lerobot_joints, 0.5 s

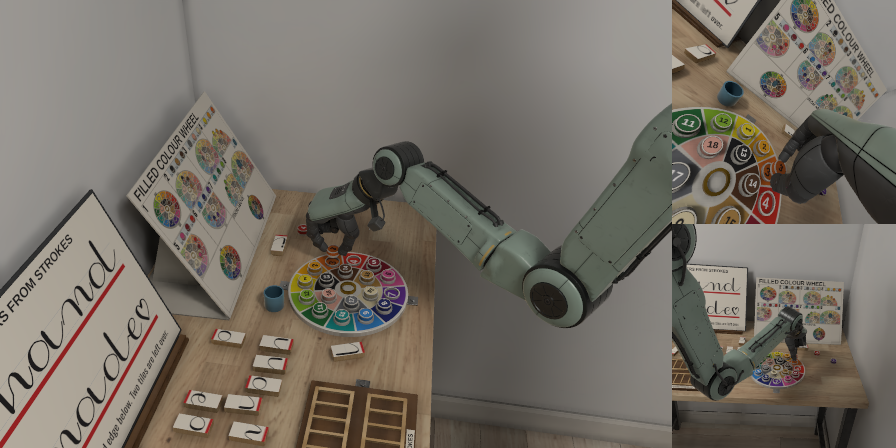R joints 3 10 96 11 -69 -33, 644 10 57, 8 -16 -98, 90 44 0, 10, tips 20 35 148, 21 75 150, 8 54 76, -13 51 68. Torso joints 713. Base. Camera -24 707 815, 56 -59 -59, -72 -70 2
{"j1.pos": 3.2, "j2.pos": 9.8, "j3.pos": 95.5, "j4.pos": 10.5, "j5.pos": -68.6, "j6.pos": -33.1, "grip.pos": 9, "thumb_x.pos": 19.6, "thumb_y.pos": 35.2, "thumb_z.pos": 148.2, "index_x.pos": 21.4, "index_y.pos": 74.8, "index_z.pos": 149.6, "middle_x.pos": 8.0, "middle_y.pos": 53.9, "middle_z.pos": 75.9, "ring_x.pos": -13.4, "ring_y.pos": 50.5, "ring_z.pos": 67.6, "t1.pos": 712.5, "forward.pos": 0.0, "left.pos": 0.0, "turn_left.pos": 0.0}

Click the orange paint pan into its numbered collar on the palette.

{"j1.pos": 3.5, "j2.pos": 9.6, "j3.pos": 93.8, "j4.pos": 11.2, "j5.pos": -66.8, "j6.pos": -33.8, "grip.pos": 0, "thumb_x.pos": 20.6, "thumb_y.pos": 46.9, "thumb_z.pos": 145.4, "index_x.pos": 22.9, "index_y.pos": 63.9, "index_z.pos": 146.2, "middle_x.pos": 8.0, "middle_y.pos": 54.1, "middle_z.pos": 75.7, "ring_x.pos": -13.4, "ring_y.pos": 50.1, "ring_z.pos": 68.2, "t1.pos": 712.5, "forward.pos": 0.0, "left.pos": 0.0, "turn_left.pos": 0.0}
